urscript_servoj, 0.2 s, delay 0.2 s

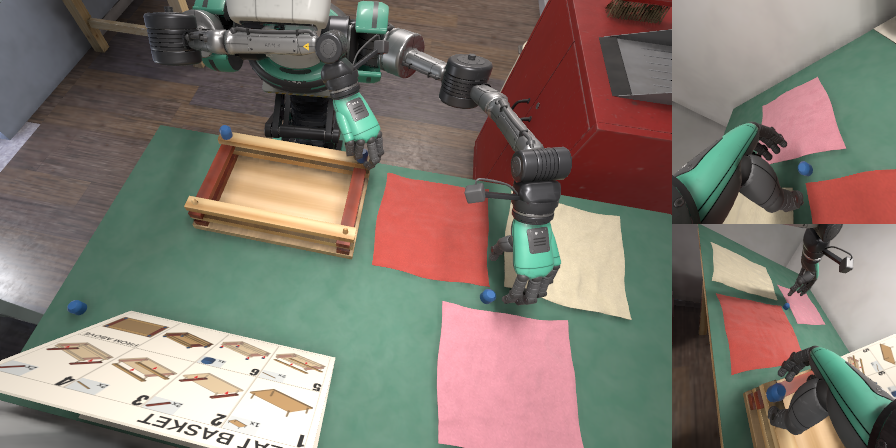R joints 147 0 -88 84 92 -71 53, 501 208 911, -1 -1 -100, 79 61 -2, 45, tips 15 17 124, 24 77 126, 6 77 125, -10 40 66, -21 39 59. L joints 135 48 -89 43 82 -72 10, 753 487 895, 0 0 -100, -97 -26 0, 66, tips 14 -6 125, 22 -89 126, 4 -86 126, -13 -81 121, -28 -85 110. Torso joints 41. Base. Camera 1012 198 1511, -48 -4 -88, -10 99 1
servoj([2.5620, -0.0057, -1.5327, 1.4732, 1.6137, -1.2398, 0.9165]) # right
rq_move(136) # right
set_thumb([0.015, 0.017, 0.124]) # right
set_index([0.024, 0.077, 0.126]) # right
set_middle([0.006, 0.077, 0.125]) # right
set_ring([-0.010, 0.040, 0.066]) # right
set_little([-0.021, 0.039, 0.059]) # right
servoj([2.3481, 0.8321, -1.5591, 0.7481, 1.4227, -1.2615, 0.1710]) # left
rq_move(78) # left
set_thumb([0.014, -0.006, 0.125]) # left
set_index([0.022, -0.089, 0.126]) # left
set_middle([0.004, -0.086, 0.126]) # left
set_ring([-0.013, -0.081, 0.121]) # left
set_little([-0.028, -0.085, 0.110]) # left
set_torso([0.041])
set_base([0.000, 0.000, 0.0000])

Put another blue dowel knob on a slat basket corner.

rq_move(137) # right
set_ring([-0.010, 0.040, 0.065]) # right
set_little([-0.021, 0.040, 0.059]) # right
rq_move(0) # left
set_thumb([0.015, 0.012, 0.123]) # left
set_index([0.023, -0.105, 0.124]) # left
set_middle([0.006, -0.106, 0.125]) # left
set_ring([-0.010, -0.040, 0.067]) # left
set_little([-0.022, -0.039, 0.063]) # left
set_base([0.000, 0.000, -0.0002])
